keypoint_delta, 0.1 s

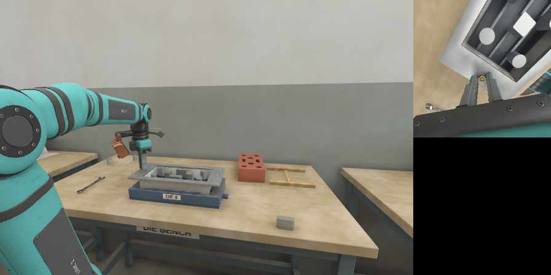R -273 300 812, 0 100 0, 59 0 -81, 18. Camera 408, 0 21 98, 100 1 0

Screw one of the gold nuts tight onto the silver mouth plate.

R500500500512500486488500513
